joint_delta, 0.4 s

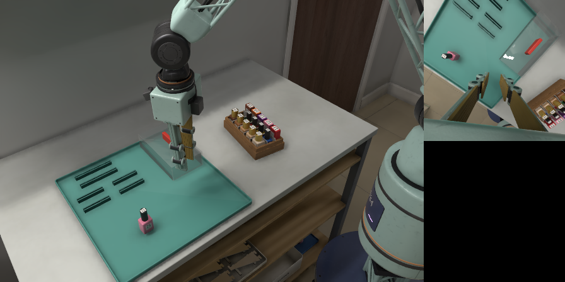R joints -8 29 110 -2 42 23, 714 90 133, -1 -2 -100, -24 -97 2, 36. Torso joints 23. Base. Camera 528 831 827, 11 -76 -64, -99 -13 -2

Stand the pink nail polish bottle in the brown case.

R434549404517536726500 B500500500
